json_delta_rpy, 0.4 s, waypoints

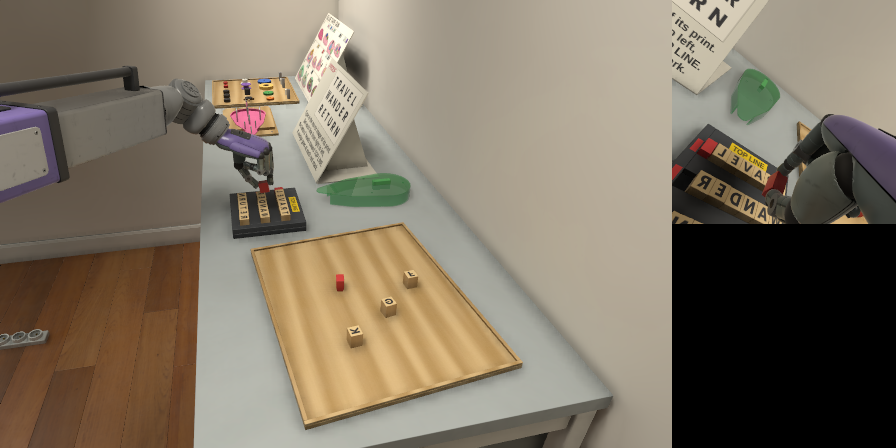R 707 376 919, 13 -10 -99, 87 -47 16, 0, tips 15 34 121, 16 65 123, 7 32 73, -8 29 66, -17 31 59. Base. Camera 329 -473 1385, 47 70 -53, 83 -55 1

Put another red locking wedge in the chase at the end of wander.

{"arm": {"position": {"x": 22.1, "y": 72.4, "z": -25.7}, "rotation": {"roll": -1.6, "pitch": -3.0, "yaw": 7.2}, "thumb": {"thumb_x": 1.0, "thumb_y": 6.1, "thumb_z": -1.8}, "index": {"index_x": 0.6, "index_y": -6.0, "index_z": -0.8}, "middle": {"middle_x": -0.1, "middle_y": -0.1, "middle_z": -0.1}, "ring": {"ring_x": -0.2, "ring_y": -0.1, "ring_z": -0.7}, "little": {"little_x": 0.4, "little_y": 0.0, "little_z": 0.5}}}
